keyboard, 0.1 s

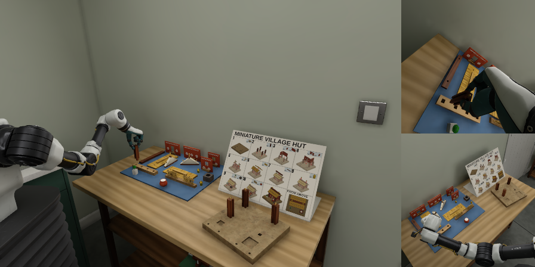R -389 522 1306, -1 100 -1, 65 1 76, 6, tips 15 31 124, 15 61 125, 7 44 65, -10 41 58, -21 41 53. Base. Camera 665, -2 33 94, 100 5 0

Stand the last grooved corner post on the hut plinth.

> d19 r3 s10 k1 e5 j1 x6
